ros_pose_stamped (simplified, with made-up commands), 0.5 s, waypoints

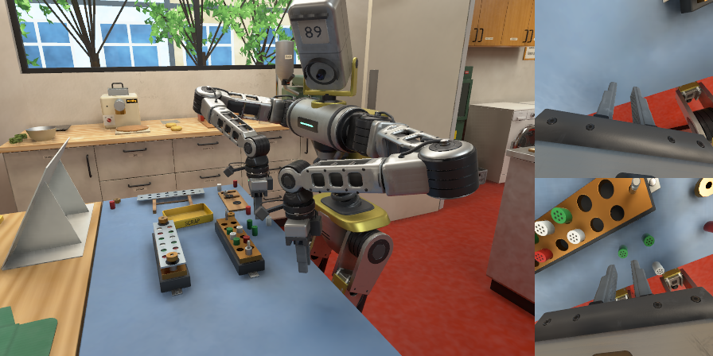R 266 -19 75, 0 0 -100, -27 -96 -1, 24. L 275 288 74, -8 7 -99, -64 -77 0, 24. Base. Camera 629 908 513, -37 -87 -31, -92 40 -1
right_pose: {position: {x: 0.2656, y: -0.0188, z: 0.0745}, orientation: {x: -0.991, y: 0.137, z: -0.001, w: 0.003}}
right_gripper: {position: 0.0237}
left_pose: {position: {x: 0.2748, y: 0.2885, z: 0.0741}, orientation: {x: -0.940, y: 0.337, z: 0.049, w: 0.018}}
left_gripper: {position: 0.0238}
base: {forward: 0.0000, left: 0.0000, turn_left: 0.000}

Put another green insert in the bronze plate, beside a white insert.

right_pose: {position: {x: 0.2739, y: -0.0217, z: 0.0514}, orientation: {x: -0.991, y: 0.136, z: -0.002, w: 0.001}}
right_gripper: {position: 0.0297}
left_pose: {position: {x: 0.2747, y: 0.2884, z: 0.0741}, orientation: {x: -0.940, y: 0.337, z: 0.049, w: 0.018}}
